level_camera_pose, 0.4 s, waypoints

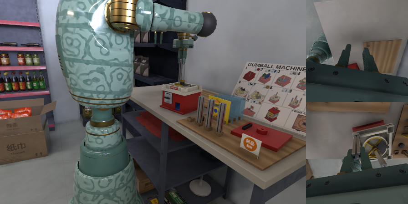R 169 68 1046, 0 100 -1, 68 -1 -73, 17. L 37 -44 1394, 0 100 0, 98 0 18, 30. Base. Camera 1143, 1 29 96, 100 -3 0
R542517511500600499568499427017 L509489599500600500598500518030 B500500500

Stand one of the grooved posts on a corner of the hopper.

R542520511500600501567500426000 L509489598500600500598500518030
